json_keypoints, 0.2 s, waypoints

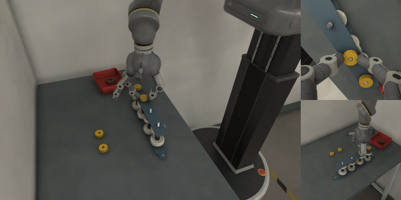R 507 30 121, 0 0 -100, 85 -53 0, 22, tips 0 -24 175, 30 98 175, 0 21 177, -30 95 176. Base. Camera 725 641 629, -29 -72 -63, -94 35 2
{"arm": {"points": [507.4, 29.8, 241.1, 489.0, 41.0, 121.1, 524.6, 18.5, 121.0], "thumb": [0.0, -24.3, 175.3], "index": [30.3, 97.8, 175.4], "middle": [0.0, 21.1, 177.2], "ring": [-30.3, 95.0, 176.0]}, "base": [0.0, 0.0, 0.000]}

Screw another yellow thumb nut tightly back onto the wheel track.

{"arm": {"points": [505.5, 29.4, 240.9, 498.4, 41.0, 120.9, 513.6, 18.3, 121.0], "thumb": [0.0, -13.3, 171.6], "index": [30.3, 98.3, 175.3], "middle": [0.0, 5.0, 171.1], "ring": [-30.3, 94.6, 176.2]}, "base": [-0.1, 0.0, 0.000]}
